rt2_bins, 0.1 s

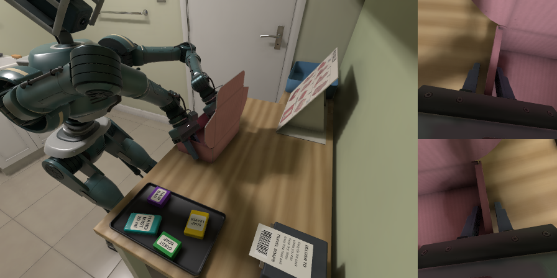R 468 -63 23, 51 -24 -82, -27 -96 11, 29. L 540 158 22, 58 -6 -81, -29 -95 -13, 29. Base. Camera 643 -589 509, -20 77 -61, 97 23 -2

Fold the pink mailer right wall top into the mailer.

0 128 128 128 128 128 128 189 128 128 128 128 128 128 187 128 128 128
